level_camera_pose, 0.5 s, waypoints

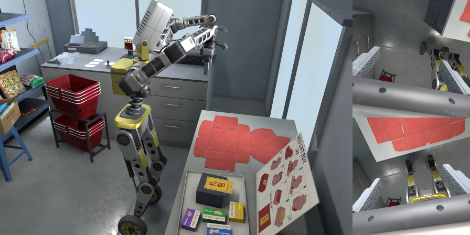R 178 559 1531, 0 100 0, -24 0 -97, 110. L 236 582 1949, 0 100 0, -24 0 -97, 110. Base. Camera 1801, 1 49 87, 100 -1 0
R545640633500600500476500403110 L559646737500600500476500403110 B500500500

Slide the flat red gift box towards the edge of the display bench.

L559646738500600500476500403110 B500500467
